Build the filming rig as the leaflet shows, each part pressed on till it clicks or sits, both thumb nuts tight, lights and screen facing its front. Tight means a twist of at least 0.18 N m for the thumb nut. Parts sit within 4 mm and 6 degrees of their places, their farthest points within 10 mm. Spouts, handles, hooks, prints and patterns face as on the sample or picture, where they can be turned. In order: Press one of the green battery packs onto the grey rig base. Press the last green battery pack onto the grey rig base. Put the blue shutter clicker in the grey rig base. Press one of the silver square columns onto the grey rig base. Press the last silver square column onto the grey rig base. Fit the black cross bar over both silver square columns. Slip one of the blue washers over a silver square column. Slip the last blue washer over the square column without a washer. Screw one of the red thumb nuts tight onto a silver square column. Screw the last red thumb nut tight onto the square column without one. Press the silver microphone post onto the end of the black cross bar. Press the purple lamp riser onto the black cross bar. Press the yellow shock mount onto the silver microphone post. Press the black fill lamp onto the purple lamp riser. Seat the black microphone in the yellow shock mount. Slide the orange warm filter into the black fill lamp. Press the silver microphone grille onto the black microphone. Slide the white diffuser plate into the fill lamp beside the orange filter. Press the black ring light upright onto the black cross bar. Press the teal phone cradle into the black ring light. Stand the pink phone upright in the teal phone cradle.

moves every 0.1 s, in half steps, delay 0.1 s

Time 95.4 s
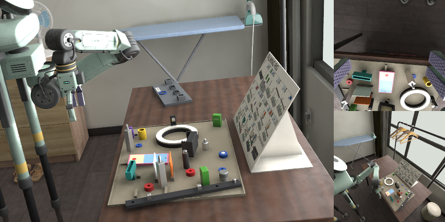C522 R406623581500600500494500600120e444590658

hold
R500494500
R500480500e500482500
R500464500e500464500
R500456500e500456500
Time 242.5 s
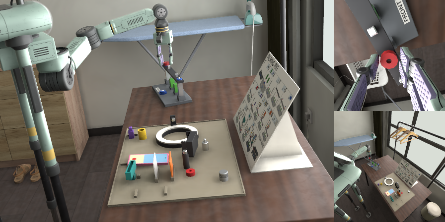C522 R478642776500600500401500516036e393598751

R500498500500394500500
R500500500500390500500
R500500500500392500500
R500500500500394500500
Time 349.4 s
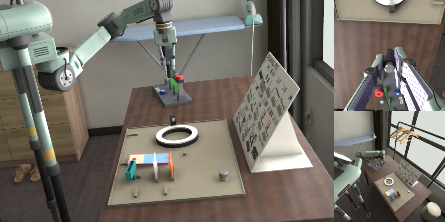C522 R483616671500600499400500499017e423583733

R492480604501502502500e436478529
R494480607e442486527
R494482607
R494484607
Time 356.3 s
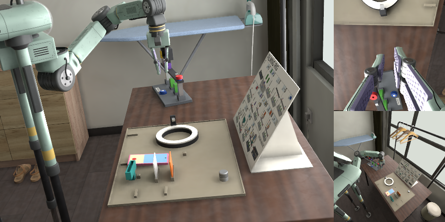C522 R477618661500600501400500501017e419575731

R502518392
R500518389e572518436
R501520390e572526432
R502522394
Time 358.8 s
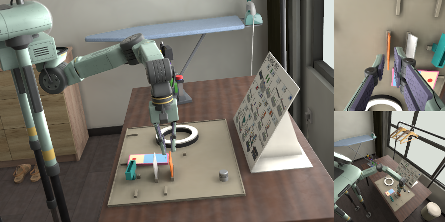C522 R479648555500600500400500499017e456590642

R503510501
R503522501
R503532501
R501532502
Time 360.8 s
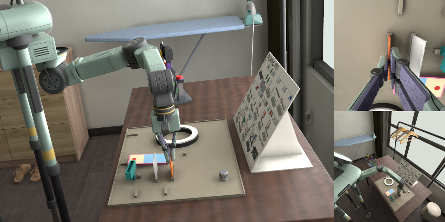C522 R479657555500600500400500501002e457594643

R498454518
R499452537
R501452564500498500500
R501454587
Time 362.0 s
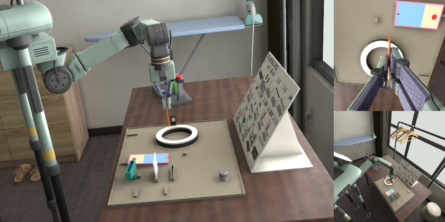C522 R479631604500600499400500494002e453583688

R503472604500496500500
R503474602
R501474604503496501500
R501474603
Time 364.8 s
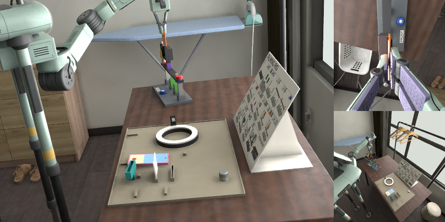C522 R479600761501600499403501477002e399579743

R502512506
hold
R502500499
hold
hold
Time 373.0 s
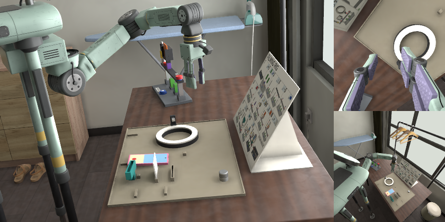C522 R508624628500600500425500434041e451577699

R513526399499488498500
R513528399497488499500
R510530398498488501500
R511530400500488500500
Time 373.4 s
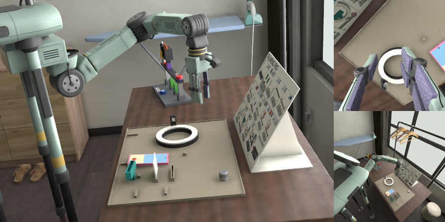C522 R511630605500600500432500427041e461578683

R512530401499488498500
R512530401499488498500
R512532401499488498500
R512534401499488498500
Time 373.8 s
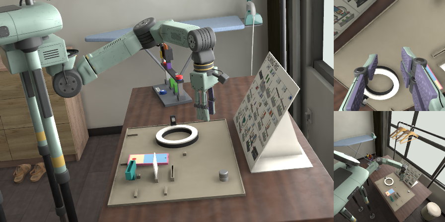C522 R513637583500600501439500421041e468581664

R512534403499488498500
R512536401497488499500
R512540403497488499500
R512542408499488498500
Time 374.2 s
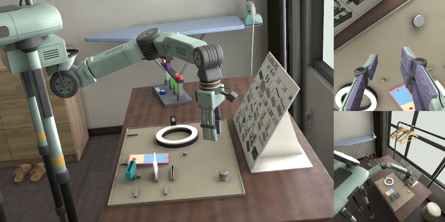C522 R515645561500600500446500416041e471587642

R510546413500488500500
R509548422499490498500
R508542448499494498500
R506532472
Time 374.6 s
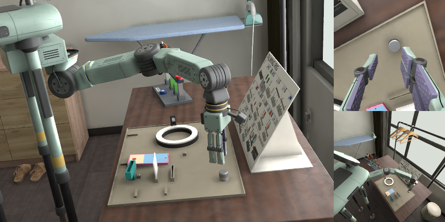C522 R517655543499600501454500411041e469596621

R505518490
hold
hold
hold
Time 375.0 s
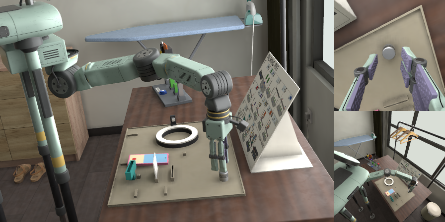C522 R518658541500600500454500411041e468599616

hold
hold
hold
R501498502
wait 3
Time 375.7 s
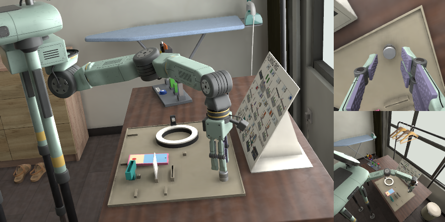C522 R518658541500600500454500411041e468598616

R500510500500498500500
R501520497
R501534497
R502540499
R502534499
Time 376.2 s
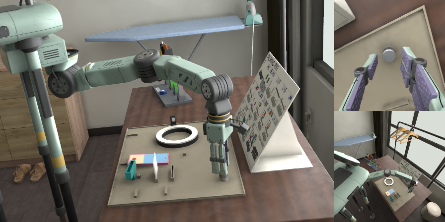C522 R518662541500600500455500411041e469601616

R500524500
R500514500
hold
hold
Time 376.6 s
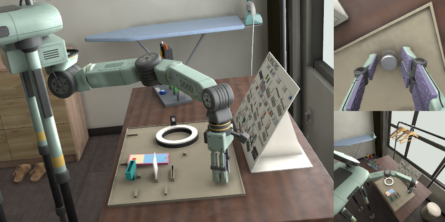C522 R518668541500600500455500411041e469603616

R500498500499500498475
hold
R500500500500500500500
hold
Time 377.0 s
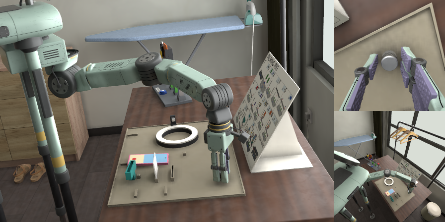C522 R518668541501600500455500411037e469603617

hold
hold
hold
hold
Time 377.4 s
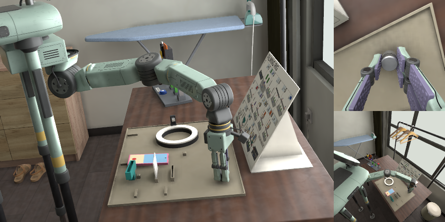C522 R518668541500600500455500411025e469603617

hold
hold
R498486505
R497470514
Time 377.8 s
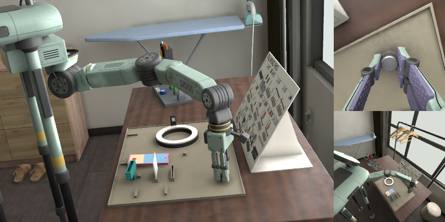C522 R518668541500600500455500411025e469603617

R494456541
R490454568500498500500
R486454587
R483456596499498503500
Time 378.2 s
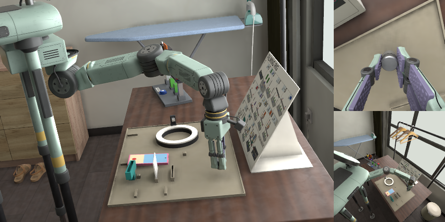C522 R517660549501600500455501411025e472597628

R482460599
R482464603501498504500
R482466603
R482464603501496502500
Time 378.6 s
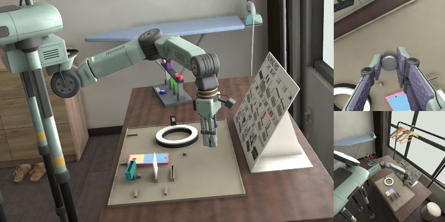C522 R513651570501600499456500410025e472588652

R481468601e479488596
R483470601e478504594
R484470605501498502500e471500592
R483470607
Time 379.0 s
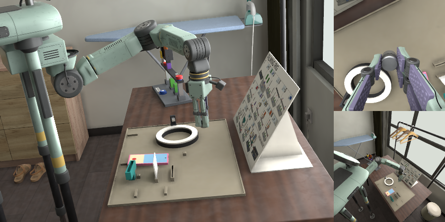C522 R509644593501600499458500409025e467585674

R482470605503498501500
R482472605503498501500
R482472603501498502500
R482472603501498502500
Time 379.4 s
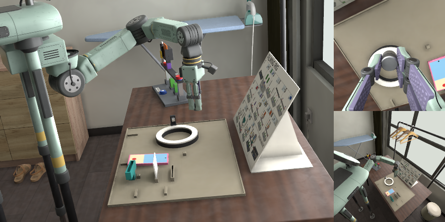C522 R505637616501600500459500409025e457582693

R484474603501498502500
R482474603501498502500
R482474603501498502500
R484474603500498500500
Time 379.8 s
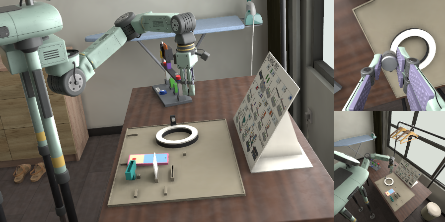C522 R501631639500600499461500408025e444581709

R484476603500498500500
R484476603503496501500
R482476605
R482476603
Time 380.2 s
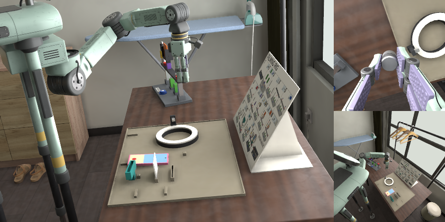C522 R497626662500600499463500407025e430581720

R483478601500498500500e439498530
R484478603e441496525
R482478605501498502500
R481478606
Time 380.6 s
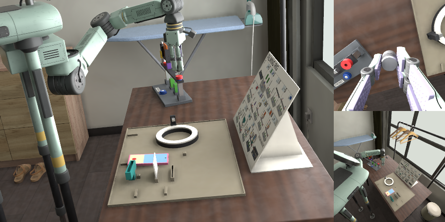C522 R493620684501600499464500407025e416581727

R482480603502498499500
R484480603502496499500
R482480605
R482480603
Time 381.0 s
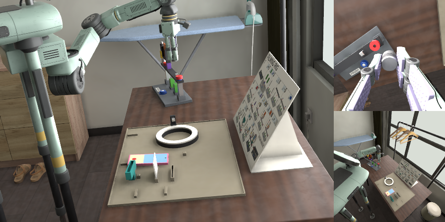C522 R489616708500600499466500406025e406582731

R482482605502498499500
R484482603502496499500
R482482605
R484484603
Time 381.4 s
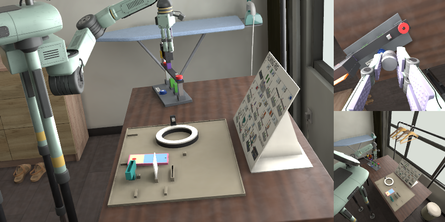C522 R485611731500600499467499406025e400582732

R484486603503498501500
R484486603
R482488605502498499500
R484490605502496499500
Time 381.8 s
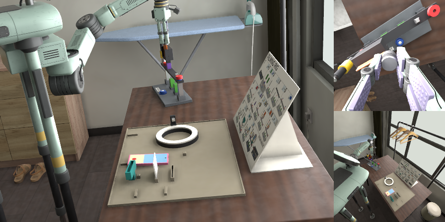C522 R481608754500600499468499405025e401582732

R484492609
R487496606
R488504592
R489512577504498500500
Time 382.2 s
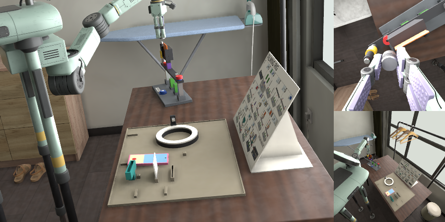C522 R476606778500600498470498405025e410581729

R494520547
R500522522
R502514506
hold
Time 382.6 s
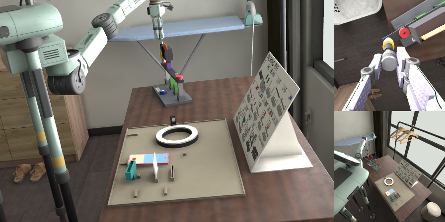C522 R474610789500600500471500404025e418582727

hold
hold
R504506499
R506512500
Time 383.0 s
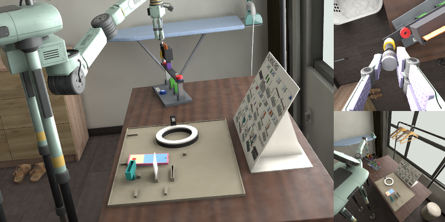C522 R475611789500600500471500404025e417582727

R504516500
R502516499
R500518500
R500520500
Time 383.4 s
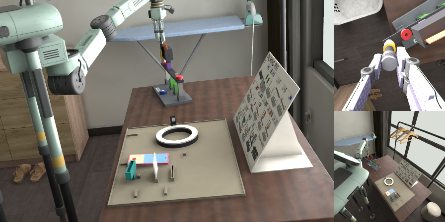C522 R475614789500600500471500404025e416584728

R500522500497500499500
R500526500
R503534501
R503542501
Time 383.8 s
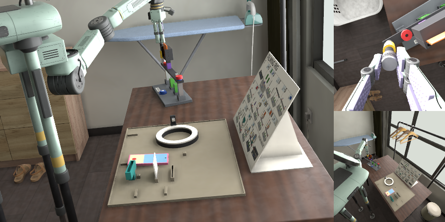C522 R475616789501600501471501404025e413585730

R503542501
hold
hold
hold
